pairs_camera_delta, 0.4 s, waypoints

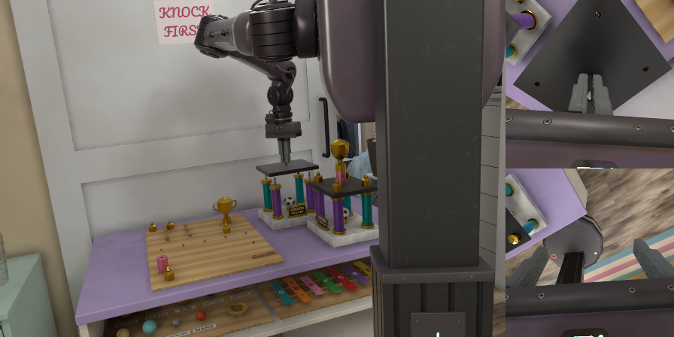R 503 -151 1087, 9 97 20, 99 -7 -14, 110. L 109 -32 1313, 10 97 21, -82 -4 57, 5. Base. Camera 459, -9 -97 -21

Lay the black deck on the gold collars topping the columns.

R: position x=+1 y=+0 z=+0 rotation rx=-0.1 ry=+0.0 rz=+0.1 | L: position x=+2 y=+6 z=+2 rotation rx=-0.1 ry=-0.9 rz=-0.2 grip=-5 | base forward=+0 left=+0 turn_left=+0.0
